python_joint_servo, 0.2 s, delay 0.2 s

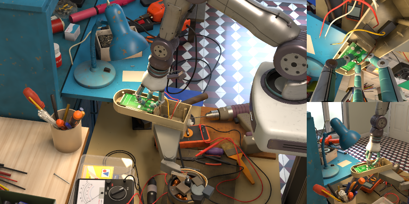R joints 16 58 111 1 -103, 430 -102 46, 17 -5 -98, 5 100 -4, 20, tips 0 -17 123, 15 8 123, -15 8 123. Torso joints 686. Camera 310 1024 1103, 7 -73 -68, -99 -13 4
arm.servo_j([0.272, 1.016, 1.932, 0.015, -1.798])
arm.gripper.move(0.020)
arm.move_thumb(0.000, -0.017, 0.123)
arm.move_index(0.015, 0.008, 0.123)
arm.move_middle(-0.015, 0.008, 0.123)
torso.move(0.686)

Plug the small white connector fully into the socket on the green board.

arm.servo_j([0.280, 0.979, 2.010, -0.120, -1.387])
arm.gripper.move(0.022)
arm.move_index(0.016, 0.008, 0.123)
